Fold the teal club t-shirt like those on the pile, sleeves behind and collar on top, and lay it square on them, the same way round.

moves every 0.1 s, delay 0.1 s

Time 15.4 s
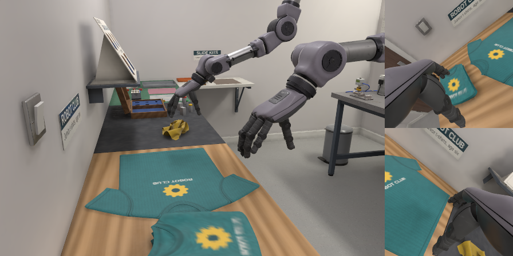C518 R489581551500600500402500478096t515488623i526605624m505606625r484606622l460602603e586500564 L541564412500600500598500520096t515512623i526395624m505394625r484394622l460398603e639501445

hold
R500499500
Re502504499 L500499500e501503499
Re503508499 Le502506498
Re504511499 Le503509497
Re505513499 Le503510496
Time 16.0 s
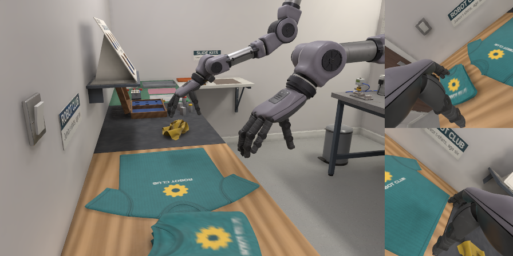C518 R489581551500600500402500478096t515488623i526605624m505606625r484606622l460602603e587503564 L541564411500600500598500520096t515512623i526395624m505394625r484394622l460398603e639503444

Re505515499 Le503512496
Re505516499 Le504513495
Re505518498 Le504515494
Re505520498 Le504516493
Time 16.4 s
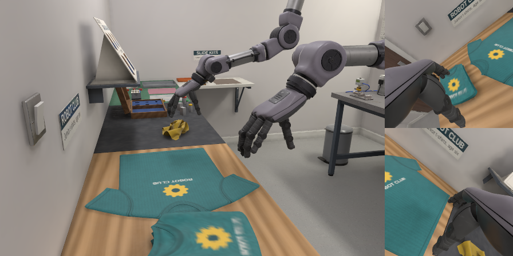C518 R489581551500600500402499478096t515488623i526605624m505606625r484606622l460602603e590510564 L541564411500600500598500520096t515512623i526395624m505394625r484394622l460398603e641509442

Re505521498 Le503517493
R500499500e504521498 Le503517492
Re504521498 Le503517492
Re503521497 Le502517491
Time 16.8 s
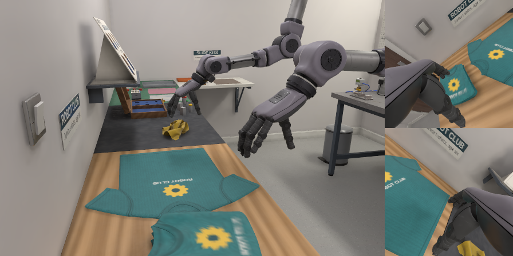C518 R489581551500600500402500478096t515488623i526605624m505606625r484606622l460602603e591516564 L541564411500600500598500520096t515512623i526395624m505394625r484394622l460398603e642514440

Re502521497 Le502517491
Re502521497 Le502517491
Re501521497 Le501517490
Re500520497 L500500501e501517490
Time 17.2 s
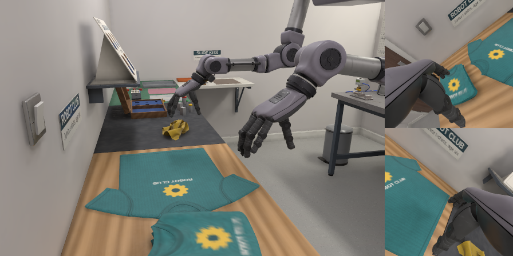C518 R489581551500600500402499478096t515488623i526605624m505606625r484606622l460602603e593525563 L541564411500600500598500520096t515512623i526395624m505394625r484394622l460398603e643521437

Re500521497 Le500516489
Re499520496 Le500516489
Re499520496 Le500516488
Re498520496 Le499515488
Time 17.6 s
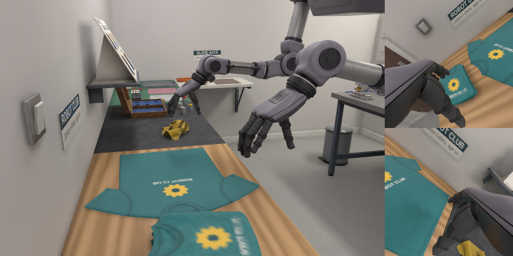C518 R489581551500600500402499478096t515488623i526605624m505606625r484606622l460602603e593536562 L541564412500600500598500520096t515512623i526395624m505394625r484394622l460398603e643530431

R500501500e497520496 Le499515487
Re497520496 Le499514487
Re497517496 L500500500e498512488
Re497513497 Le498509491
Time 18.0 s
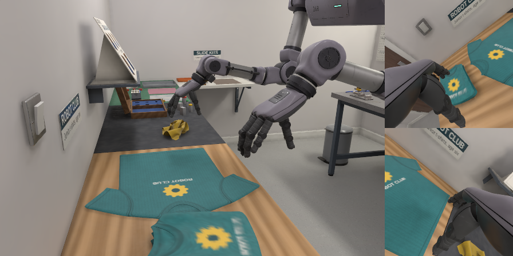C518 R490581551500600500402500478096t515488623i526605624m505606625r484606622l460602603e592544560 L541564412500600500598500520096t515512623i526395624m505394625r484394622l460398603e643536426

Re497509498 Le499506493
Re498507498 L500501500e499505495
Le499504496
R500501500 L500501500
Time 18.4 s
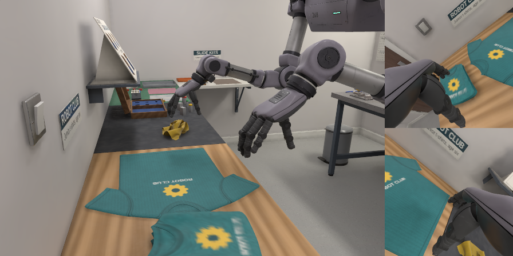C518 R489581551500600500402500478096t515488623i526605624m505606625r484606622l460602603e592548560 L541564412500600500598500520096t515512623i526395624m505394625r484394622l460398603e643538424

hold
hold
R500503500t500502501i500498501m500498500r500498500l500498501 L495503506t500498501i500502501m500502500r500502500l500502501
R500506501t500505501i499495501m500494500r501494500l501496502 L490505513t500495501i499505501m500506500r501506500l501504502
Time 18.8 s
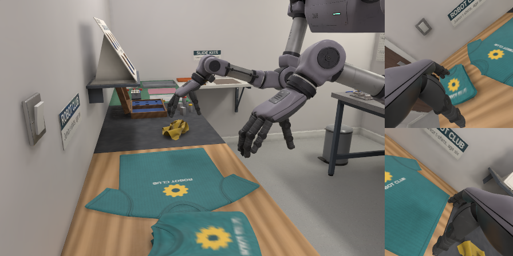C518 R489581551500600500402500478096t515488623i526605624m505606625r484606622l460602603e592548560 L541564412500600500598500520096t515512623i526395624m505394625r484394622l460398603e643538424

R500507502t500509501i499491501m500491500r501491500l501494503 L486508518t500491501i499509501m500509500r501509500l501506503
R500508502t500510501i499490500m500489500r501490500l501493503 L485509519t500490501i499510500m500511500r501510500l501507503
R501509501t500511500i499490500m500489500r501490500l501494503 L484511520t500489500i499510500m500511500r501511500l501506503
R500510502t500511500i499490500m500489500r501489500l501494503 L483513523t500489500i499510500m500511500r501511500l501506503
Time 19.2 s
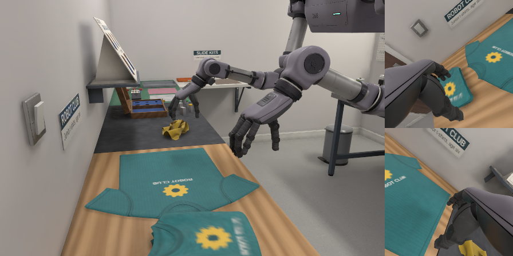C518 R489584551500600500402500478082t515498625i525594626m505596625r485596622l462595607e592548560 L535567419500600500598500520082t515502625i525406626m505405625r485404622l462405607e634546437

R500511502t500511500i499490500m500489500r501489500l501493502 L483515524t500489500i499510500m500511500r501511500l501507502
R501512502t500505500i500497500m500498500r501494500l502492502 L482516524t500496500i500503500m500502500r501506500l502508502
R501512502500501500500t500514500i499493500m500496500r500496500l501493501 L482519524500499500500t500486500i499507500m500504500r500504500l501507501
R501513502t500501500i500499500l501497500 L482521524t500499500i500501500l501503500
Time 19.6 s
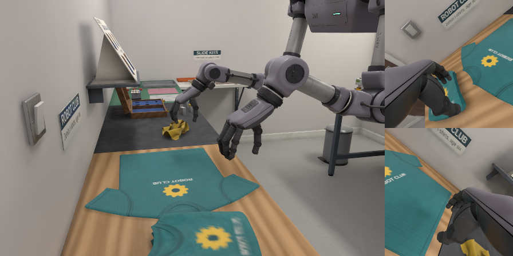C518 R490589552500600500402500478061t515509625i524585626m505586625r486584622l464586609e593549562 L527574429500600500598500520062t515491625i524415626m505414625r486416622l464414609e625551455

R501512502t500504500i500497500m500498500l500498500 L483522523t500496500i500503500m500502500l500502500
R501512501t500496500m500498500 L485523521t500504500m500502500
R501512501 L487523520m500501500
R501512502 L488524519
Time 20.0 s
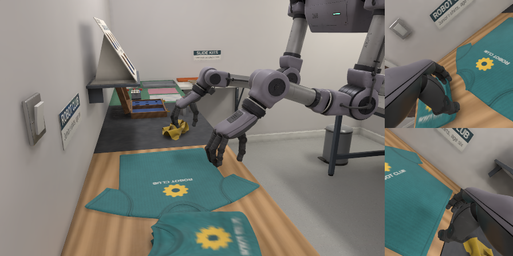C518 R490594553500600500402500479055t515513625i524582626m505583625r486583622l464583610e594549563 L521583438500600500598500521055t515488625i524418626m505417625r486417622l464417610e618551469

R500511502 L489524516
R500510501 L490525514500499500500
R500509501500500500500 L492523512
R501508501 L493522511
